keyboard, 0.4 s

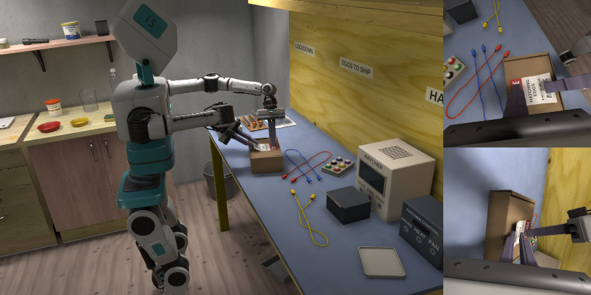R 87 758 1610, 81 59 0, 59 -81 0, 13. L 174 762 1604, -1 91 -42, -100 0 2, 0. Base. Camera 859, -4 43 90, 100 9 0

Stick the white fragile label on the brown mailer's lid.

R> a20 r21 s12 L> a3 r7 s1
